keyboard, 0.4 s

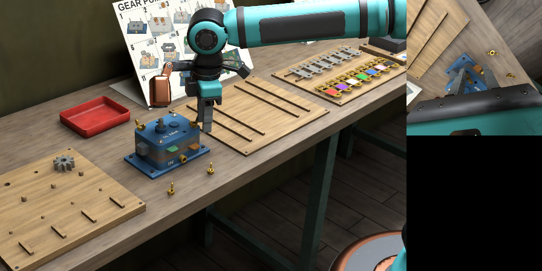R 23 691 1175, 0 100 0, 23 0 -97, 38. Camera 795, 2 53 85, 100 -3 0

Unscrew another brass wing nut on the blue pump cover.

> a38 f1 s9
